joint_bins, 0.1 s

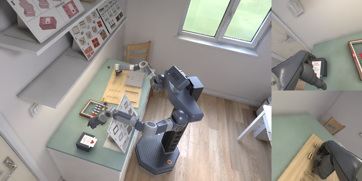R joints 76 88 -112 45 63 -69 91, 362 -766 5, -1 -4 -100, -34 -94 5, 8, tips 17 30 106, 18 64 108, 6 43 75, -10 40 66, -21 39 59. L joints 13 111 -106 53 99 -55 41, 691 42 202, 1 -14 -99, -100 8 -2, 64, tips 15 7 125, 15 -101 125, 6 -44 74, -9 -40 66, -21 -40 60. Torso joints 480. Base. Camera 694 877 1422, -24 -67 -70, -96 25 9

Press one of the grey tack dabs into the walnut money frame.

128 128 128 128 128 128 128 13 128 132 128 128 125 128 128 128 128 128 128 128 128 128 128 128 128 128 128 128 128 128 169 128 128 128 128 128 128 128 128 128 128 128 128 128 128 128 128 128 128 128
